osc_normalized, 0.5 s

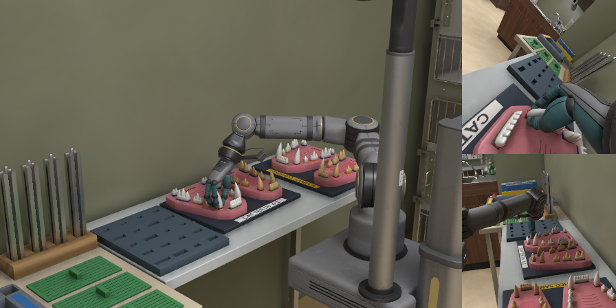R 475 120 853, -2 4 -100, -2 100 4, 10, tips 13 26 105, 18 48 106, 3 48 105. Base. Camera -744 1271 1605, 67 -66 -34, -70 -71 0

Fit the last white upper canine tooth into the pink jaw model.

[-0.001, 0.001, 0.014, 0.000, 0.000, 0.000, 0.65, -0.014, -0.078, 0.020, 0.007, 0.065, 0.019, -0.001, 0.026, 0.006, 0.000, 0.000, 0.000]
